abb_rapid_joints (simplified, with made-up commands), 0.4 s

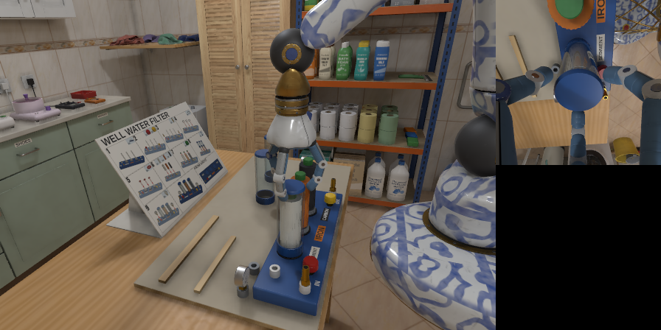R joints -14 5 -1 123 0 53 -132, 394 77 1012, -1 0 -100, -82 58 1, 63, tips 0 -40 146, 34 19 147, -34 19 147. Torso joints 541. Base. Camera 259 619 1308, 35 -84 -41, -93 -37 -4
MoveAbsJ [-13.9,5.2,-1.0,122.6,0.2,52.6,-131.9], v10, fine, tool0;
g_MoveTo 62.8;
Set_thumb [0.0,-39.7,146.4];
Set_index [34.2,19.3,146.6];
Set_middle [-34.1,19.3,146.7];
Set_torso [540.6];
Set_base [0.0,0.0,0.0];

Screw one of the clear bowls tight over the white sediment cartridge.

MoveAbsJ [-12.3,5.5,0.8,123.0,-0.2,51.9,-155.3], v20, fine, tool0;
g_MoveTo 51.0;
Set_thumb [0.0,-33.0,146.4];
Set_index [28.4,16.7,146.6];
Set_middle [-28.2,15.7,146.7];
Set_base [0.0,0.1,0.0];
